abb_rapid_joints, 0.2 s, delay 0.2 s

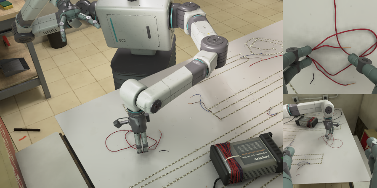R joints 62 69 -1 141 -86 66 -68, 437 -134 329, 66 65 -37, 71 -71 0, 126, tips 0 -75 146, 12 74 147, -12 74 147. L joints 108 28 -90 61 -90 91 -122, 717 156 33, 1 0 -100, -91 -42 -1, 63, tips 0 40 139, 12 -39 140, -12 -40 141. Torso joints 133. Camera 1434 402 875, -74 -23 -63, -24 97 -7
T_ROB_R: MoveAbsJ [62.0,68.9,-0.7,141.0,-86.4,66.5,-68.3], vmax, fine, tool0;
T_ROB_R: g_MoveTo 126.1;
T_ROB_R: Set_thumb [0.0,-74.9,145.6];
T_ROB_R: Set_index [11.5,73.6,146.7];
T_ROB_R: Set_middle [-11.5,73.6,146.7];
T_ROB_L: MoveAbsJ [107.7,28.0,-89.7,61.4,-89.7,90.9,-122.0], vmax, fine, tool0;
T_ROB_L: g_MoveTo 62.5;
T_ROB_L: Set_thumb [0.0,40.4,139.2];
T_ROB_L: Set_index [11.5,-38.7,140.0];
T_ROB_L: Set_middle [-11.5,-39.8,140.5];
Set_torso [132.7];

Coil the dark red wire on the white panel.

T_ROB_L: MoveAbsJ [107.6,26.1,-89.7,59.8,-89.8,90.9,-126.7], vmax, fine, tool0;
T_ROB_L: g_MoveTo 62.4;
T_ROB_L: Set_thumb [0.0,40.1,139.6];
T_ROB_L: Set_index [11.5,-39.0,139.2];
T_ROB_L: Set_middle [-11.5,-38.8,139.6];
